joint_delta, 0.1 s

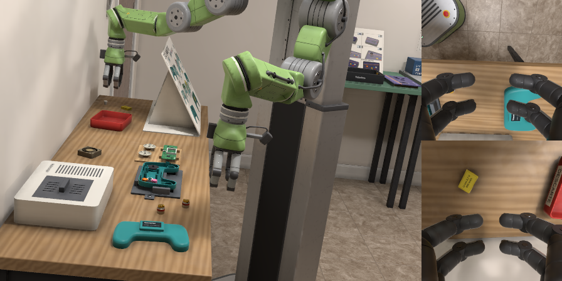R joints 74 -4 55 37 148 105 19, 207 -628 886, 3 -1 -100, 59 80 1, 17, tips 18 -17 130, 18 16 130, -18 17 130, -18 -17 131. L joints 20 -10 24 90 137 129 -11, 428 306 905, 5 -4 -100, 58 81 -1, 38, tips 18 27 131, 18 -27 130, -18 -27 130, -18 27 130. Torso joints 846. Base. Camera 1200 1224 1380, -59 -75 -30, -80 59 11

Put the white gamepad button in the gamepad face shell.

R534614403439527434495499t500500500i500500500m500500500r500500499 L500501500499500500501501t500500500i500500500m500500500r500500500 B500500500
